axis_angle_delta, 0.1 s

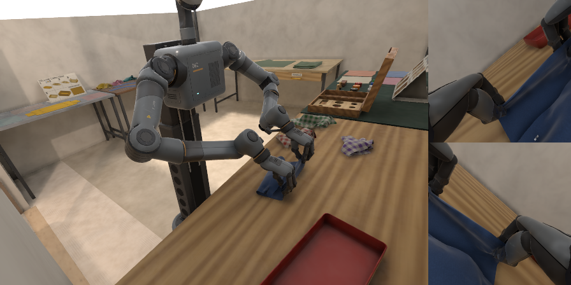R 540 -115 847, 18 2 -98, 98 10 19, 0, tips 17 38 123, 24 52 125, 6 50 124, -13 48 121. L 535 81 851, 19 -3 -98, -98 8 -19, 0, tips 16 -36 124, 24 -50 125, 6 -49 124, -13 -47 121. Base. Camera 749 -716 1379, -58 66 -47, 78 61 -11

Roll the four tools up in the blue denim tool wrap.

right position: -0.9 -0.2 0.7; rotation: 0.15 -0.98 0.13 2.1; thumb: 0.3 2.4 -1.0; index: -0.1 -1.7 -0.7; middle: 0.0 -0.7 -0.4; ring: 0.0 0.0 0.0
left position: -0.6 0.1 0.8; rotation: -0.07 -1.00 -0.04 1.9; thumb: 0.4 -2.8 -1.2; index: -0.1 1.7 -0.8; middle: 0.0 0.7 -0.4; ring: -0.1 -0.1 0.0
base: 0.0 0.0 0.0
